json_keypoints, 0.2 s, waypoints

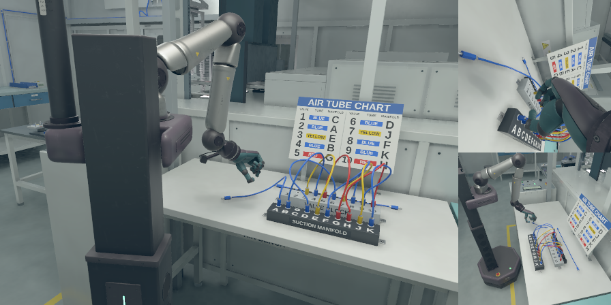R 344 -297 124, -14 -58 -80, 93 -36 9, 14, tips 18 27 107, 17 68 108, 7 43 75, -10 40 66, -22 39 60. Base. Camera -752 -289 554, 95 8 -29, 9 -100 2
{"arm": {"points": [361.1, -227.3, 220.3, 328.0, -290.8, 122.5, 359.5, -302.9, 125.6], "thumb": [17.7, 26.6, 106.6], "index": [17.2, 67.8, 107.7], "middle": [6.6, 43.4, 74.7], "ring": [-9.8, 40.5, 66.4], "little": [-21.6, 39.2, 59.7]}, "base": [0.0, 0.0, 0.000]}

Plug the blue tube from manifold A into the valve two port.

{"arm": {"points": [363.4, -219.9, 230.7, 331.8, -280.5, 130.6, 363.4, -292.7, 133.8], "thumb": [17.8, 26.0, 106.3], "index": [17.3, 68.3, 107.6], "middle": [6.6, 43.4, 74.8], "ring": [-9.8, 40.5, 66.8], "little": [-20.8, 39.5, 59.0]}, "base": [0.1, 0.0, 0.000]}
